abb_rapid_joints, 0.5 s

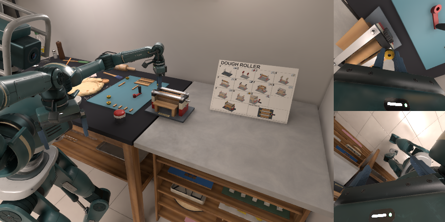R joints 152 40 -104 140 -37 76 -36, 199 -120 1133, 0 -1 -100, -84 -54 1, 110. L joints 86 65 -71 72 -97 104 -161, 491 490 1042, 1 0 -100, -23 97 0, 25. Torso joints 403. Base. Camera 510 -673 1573, 2 85 -52, 100 -2 0
T_ROB_R: MoveAbsJ [152.4,39.9,-104.5,139.9,-37.4,76.5,-35.8], vmax, fine, tool0;
T_ROB_R: g_MoveTo 110.0;
T_ROB_L: MoveAbsJ [86.4,64.8,-70.6,72.2,-96.7,104.5,-160.5], vmax, fine, tool0;
T_ROB_L: g_MoveTo 25.0;
Set_torso [403.0];
Set_base [0.0,0.0,0.0];

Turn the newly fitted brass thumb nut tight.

T_ROB_R: MoveAbsJ [152.4,40.0,-104.5,139.9,-37.4,76.5,-35.9], vmax, fine, tool0;
T_ROB_L: MoveAbsJ [86.5,64.6,-70.7,72.2,-97.1,104.7,-162.8], vmax, fine, tool0;
T_ROB_L: g_MoveTo 36.0;
Set_base [0.0,-0.1,0.0];
